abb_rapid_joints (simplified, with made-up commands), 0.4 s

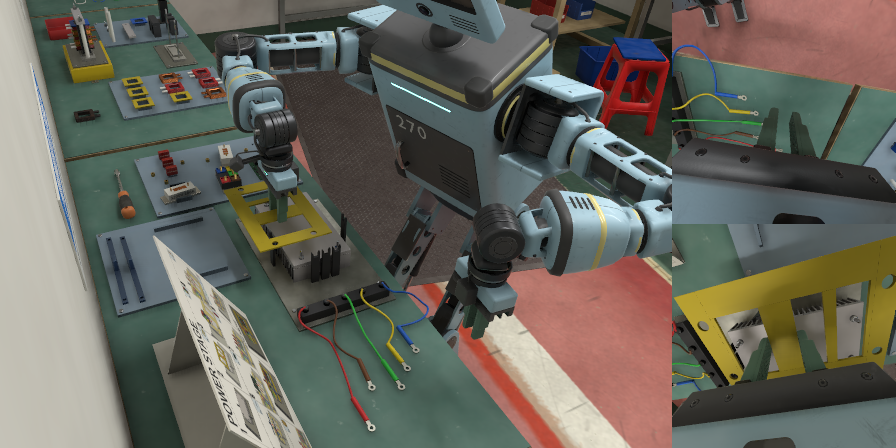R joints 114 33 -96 110 88 -85 91, 450 -120 120, 0 0 -100, -25 -97 0, 38. L joints 125 78 -103 120 -90 86 23, 403 390 143, 1 0 -100, 32 95 0, 17. Torso joints 432. Base. Camera 1075 756 911, -54 -59 -61, -76 65 3
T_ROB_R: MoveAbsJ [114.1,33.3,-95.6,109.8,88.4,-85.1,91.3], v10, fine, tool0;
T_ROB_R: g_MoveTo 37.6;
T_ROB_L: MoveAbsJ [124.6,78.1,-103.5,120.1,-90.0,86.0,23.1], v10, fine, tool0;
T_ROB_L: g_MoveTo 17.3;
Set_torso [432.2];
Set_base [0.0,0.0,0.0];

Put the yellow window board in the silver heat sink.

T_ROB_R: MoveAbsJ [113.2,33.1,-96.0,110.0,87.6,-84.5,91.9], v30, fine, tool0;
T_ROB_R: g_MoveTo 27.9;
Set_base [-0.2,0.0,0.0];
